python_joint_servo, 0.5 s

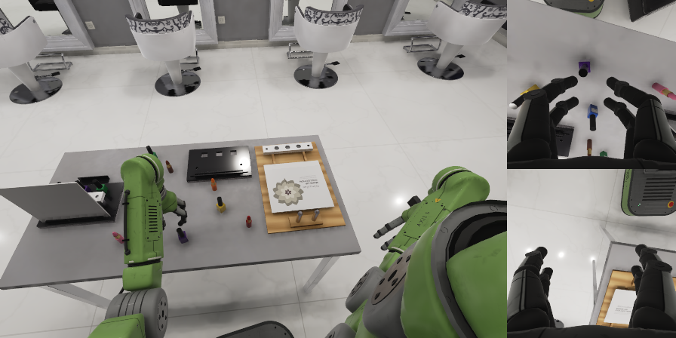R joints 60 -26 74 59 129 136 -22, 268 -528 150, 0 0 -100, -1 100 0, 126, tips 18 -74 147, 18 74 147, -18 74 147, -18 -74 147. L joints -7 15 9 89 117 151 36, 515 143 121, -1 1 -100, -3 100 1, 42, tips 18 29 147, 18 -29 147, -18 -29 147, -18 29 146. Torso joints 800. Base. Head -15 52. Camera 105 -22 839, 59 -16 -79, -27 -96 0
right.servo_j([1.055, -0.456, 1.287, 1.032, 2.256, 2.365, -0.379])
right.gripper.move(0.126)
right.move_thumb(0.018, -0.074, 0.147)
right.move_index(0.018, 0.074, 0.147)
right.move_middle(-0.018, 0.074, 0.147)
right.move_ring(-0.018, -0.074, 0.147)
left.servo_j([-0.124, 0.262, 0.162, 1.554, 2.038, 2.642, 0.624])
left.gripper.move(0.042)
left.move_thumb(0.018, 0.029, 0.147)
left.move_index(0.018, -0.029, 0.147)
left.move_middle(-0.018, -0.029, 0.147)
left.move_ring(-0.018, 0.029, 0.146)
torso.move(0.800)
base.move(0.000, 0.000, 0.000)
head.move(-0.269, 0.907)

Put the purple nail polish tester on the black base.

left.servo_j([-0.152, 0.263, 0.122, 1.577, 2.100, 2.578, 0.780])
left.move_ring(-0.018, 0.029, 0.147)
